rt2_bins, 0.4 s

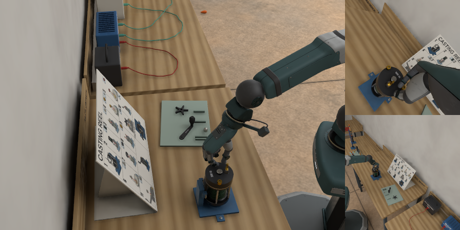R 482 311 153, -14 -9 -99, 82 54 -17, 3, tips 15 32 124, 16 55 124, 7 44 74. Base. Camera 459 1037 969, 16 -73 -66, -98 -22 0

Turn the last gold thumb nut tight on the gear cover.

0 120 134 128 128 128 130 195 128 128 128 127 133 127 128 128 128 128 128 128
